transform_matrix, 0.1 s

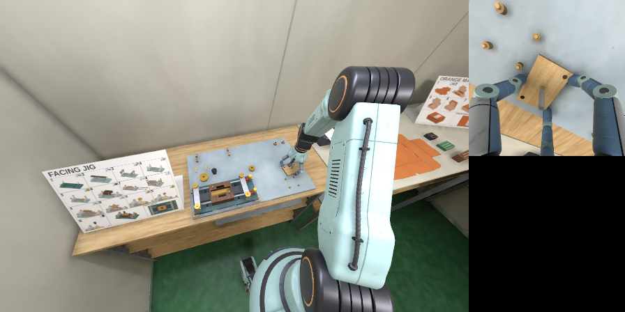R 429 -223 31, 1 -1 -100, 99 11 1, 76, tips 0 -45 148, 39 24 147, -41 25 148. Base. Camera 43 192 734, 59 -15 -79, -24 -97 0
matrix: -0.114 0.993 0.007 0.429 0.993 0.114 -0.007 -0.223 -0.008 0.006 -1.000 0.031; gripper: 0.076; thumb: 0.000 -0.045 0.148; index: 0.039 0.024 0.147; middle: -0.041 0.025 0.148
base: 0.000 0.000 0.000

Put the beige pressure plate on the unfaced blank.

matrix: -0.114 0.993 0.003 0.430 0.993 0.114 -0.004 -0.222 -0.005 0.003 -1.000 0.029; gripper: 0.061; thumb: 0.000 -0.034 0.146; index: 0.038 0.022 0.148; middle: -0.039 0.022 0.148
